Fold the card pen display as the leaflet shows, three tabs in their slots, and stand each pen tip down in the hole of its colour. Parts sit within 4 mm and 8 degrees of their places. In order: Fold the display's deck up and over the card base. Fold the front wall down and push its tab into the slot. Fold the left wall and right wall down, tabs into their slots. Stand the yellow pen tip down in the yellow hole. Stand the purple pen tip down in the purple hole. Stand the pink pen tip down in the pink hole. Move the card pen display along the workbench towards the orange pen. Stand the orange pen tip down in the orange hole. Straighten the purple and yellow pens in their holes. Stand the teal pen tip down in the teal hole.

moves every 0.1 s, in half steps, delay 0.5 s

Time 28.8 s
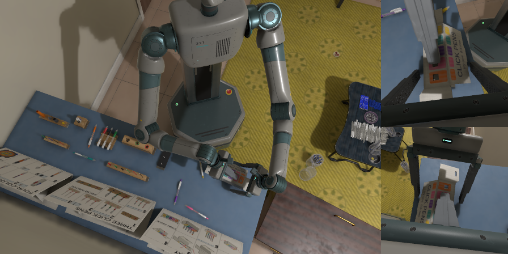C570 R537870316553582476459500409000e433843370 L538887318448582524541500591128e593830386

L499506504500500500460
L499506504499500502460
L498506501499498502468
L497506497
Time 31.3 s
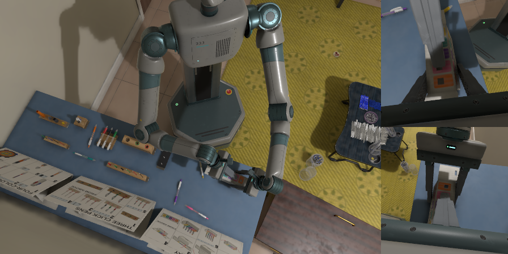C570 R537871316553581476459500409000e433843370 L537886317448582524541500591055e591829385

R503520505
hold
hold
R503498505 L499496498498500501510
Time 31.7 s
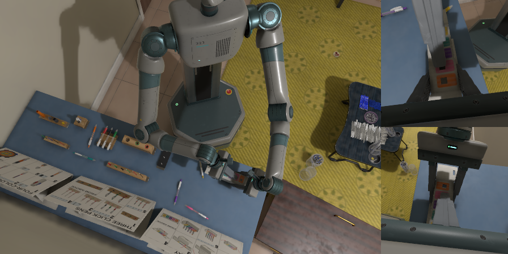C570 R537871316553581475459499409000e433843371 L537886317448582525542499591053e590828385

R496480507 L501492498
R470470519 L516474494
R438466531501500498500 L534450491
R409478546499500498500 L551422481
R396488553497500495500 L560408477
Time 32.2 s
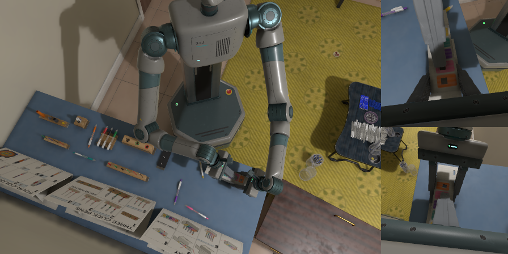C570 R537871316553581475459499409000e433844371 L537886316448582524541500591062e590828384

R394496554497500495500 L558412477
R397498551 L548428482
R414498543499498496500 L532454490
R435498532
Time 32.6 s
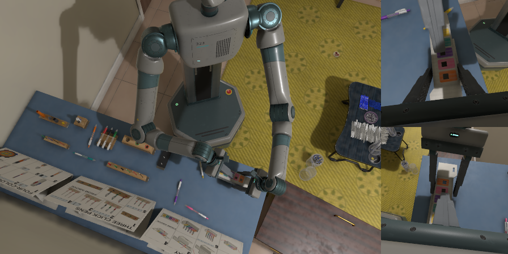C570 R528867320553581476458500409000e424842372 L541879314448582523541500591063e593826383

R463500521
hold
hold
hold
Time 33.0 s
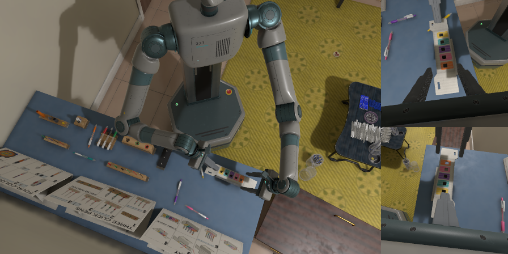C570 R510866328556579474459500409000e405841382 L549866310448582523541500591063e597819380

hold
hold
hold
hold
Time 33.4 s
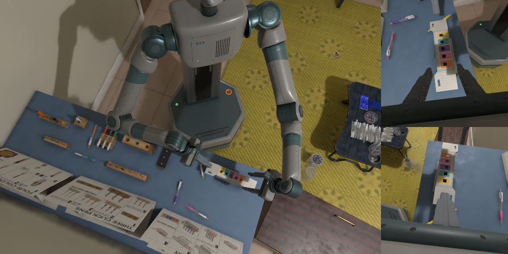C570 R506866330556579475459500409000e399839385 L550865310448582524541500591063e598818380

L501500504
hold
hold
L501500502
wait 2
L524506494503500505460
R501506502 L545516487504498507460
R503526503 L552536485504498507460
R506548502 L538554490502498507467
R513568499500498500500 L515568500
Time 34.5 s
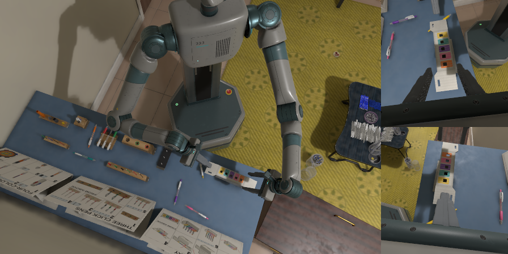C570 R506866330556579475459500409000e399839385 L550865310448582524541500591063e598818380

R518574497 L494570509
R527572491 L477566516
R537562487 L466556520
R537544487 L468540518
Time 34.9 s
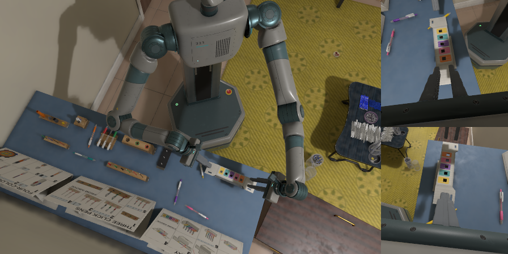C570 R506868330556579475459500409000e400841386 L556869308445579525541500591018e597814377

R532526488 L472526517
R521510493 L482510512
R511502497
hold
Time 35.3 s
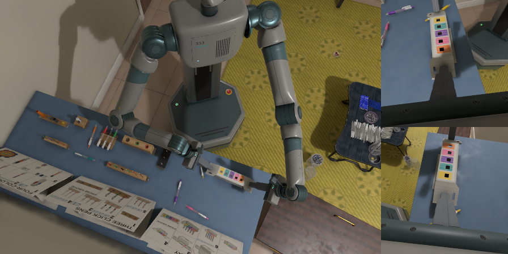C570 R509879329557579475460500408000e403845389 L554880309443578525541500591000e594816378

hold
hold
R492480508498500499520 L509484498500500500520
R479460515498498499500 L521466493
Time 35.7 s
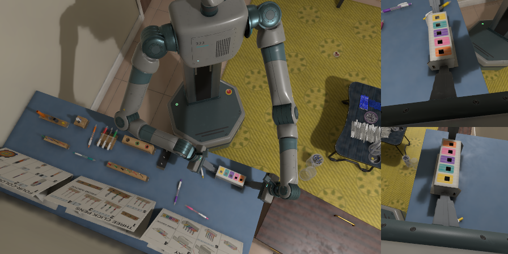C570 R514884327556579475460500408000e407846388 L550884311444579525540500591000e593820379

R468440518500484500500 L534442491499498502500
R468432520501466498500 L543428495501496504500
R474436518501442498500 L553412504504488509500
R479448517501424496500e458430449 L563400513506482514500e562494517
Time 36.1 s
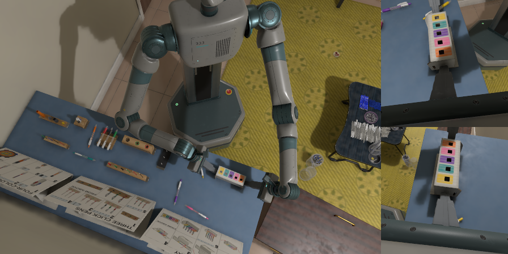C570 R513883327556579475460500408000e407846388 L550883311444579525541500591000e593820379

R484460514501412496500e482438443 L576398525507472521500e588506536
R486468513502408494500 L586402534507466527500e609508555
R488476513502406492500 L590410541508462531500e613514570
R488484513504404493500 L590420543508462533500e601520577
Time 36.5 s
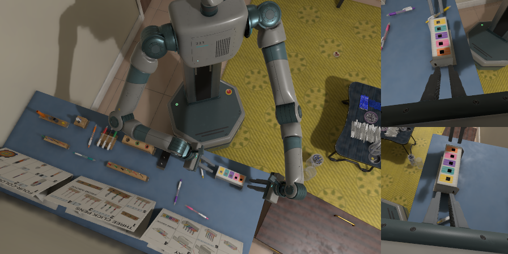C570 R508873330560579484474500403020e399839384 L556872309442578524538500592020e598817379

R487490511504404493500 L577436538506466531500
R483494510504404495500 L559452528504474524500
R481500507503406497500 L536472518502484515500
R479504507503406497500e590446421
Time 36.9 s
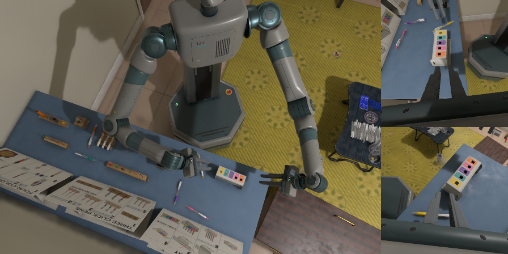C570 R505868331562577516525500403020e400830373 L570856313430569515521501598020e617819389

R478510504504406499500e591428417
R477514502504406499500e595414416
R476522498504408501500e604414425
R474528495504412501500e606422438
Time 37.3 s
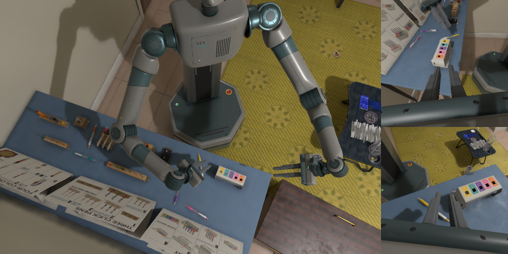C570 R502867333547574548572500430020e413824361 L580847318419559503505500600020e628823400

R477532494502426501500e596440454
R481532495502442501500e578460472
R488524497500466500500e545478485
hold
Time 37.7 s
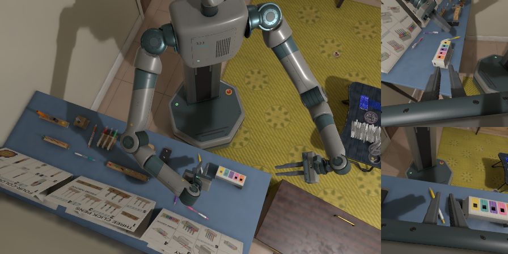C570 R499869333516572568597500477020e430812347 L581846319418558503503500600020e629823401

R499506502498494501500
hold
hold
hold
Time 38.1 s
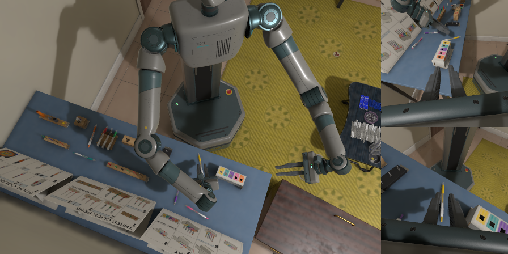C570 R495874332490570571599500514020e444804341 L581846319418558503503500600020e629823401

R501500502500500500500
R501504502500500500510
R503518505e501502502
R504536509e508504500
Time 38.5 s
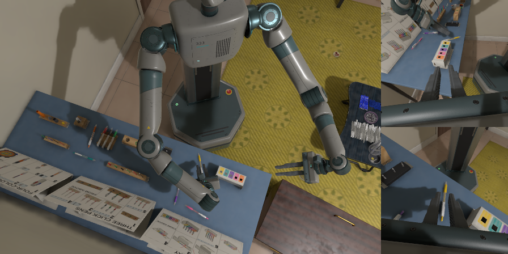C570 R495875332488571570599500516020e445803341 L581846319418558503503500600020e629823401

R504550509e511510505
R502556509
R502552507
R500542506
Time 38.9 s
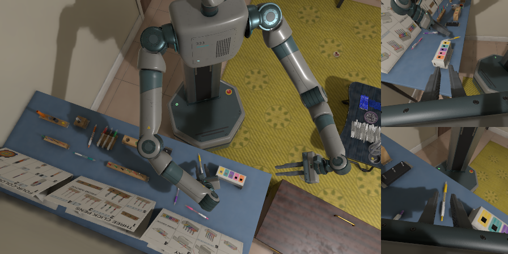C570 R495876332488571570599500516030e445803341 L581846319418558503503500600020e629823401

R501526504
hold
hold
hold
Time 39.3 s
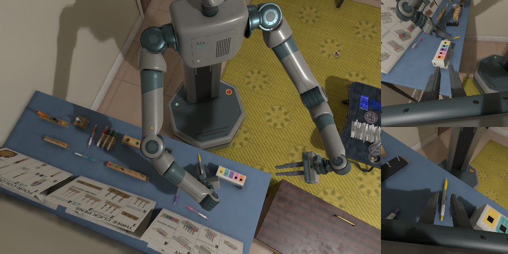C570 R496884333488570570599500516030e448806342 L581846319418558503503500600020e629823401

hold
R501504502498500499470
hold
hold
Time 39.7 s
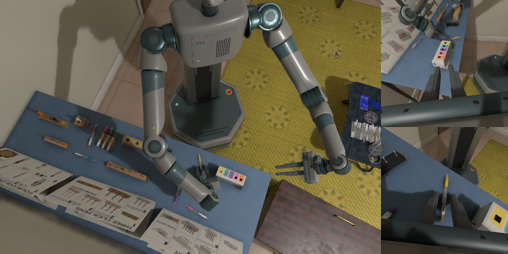C570 R495887333488571570599500516030e449807342 L581846319418558503503500600020e629823401

hold
R499492502
R501468502498502501500
R508434502490504499500
R518400501478508498500
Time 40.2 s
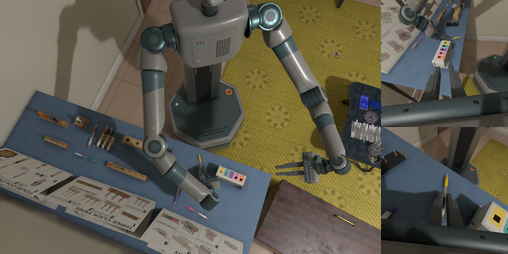C570 R496887333489571570599500516009e449807342 L581846319418558503503500600020e629823401

R529382502464514496500
R541376501448520494500
R549380501437524495500
R554394498428528497500
R557408497424528498500
